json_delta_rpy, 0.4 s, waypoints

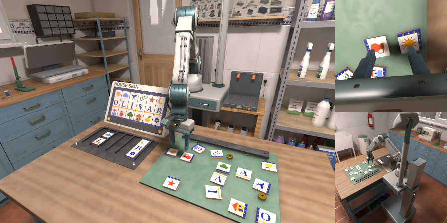R 575 156 75, 0 0 -100, -9 -100 0, 57. Base. Camera 1148 423 531, -79 -44 -43, -47 88 -3

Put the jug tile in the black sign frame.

{"arm": {"position": {"x": -5.1, "y": 32.9, "z": -22.6}, "rotation": {"roll": 0.0, "pitch": 0.1, "yaw": 6.3}}, "base": {"forward": 0.2, "left": 0.0, "turn_left": 0.0}}
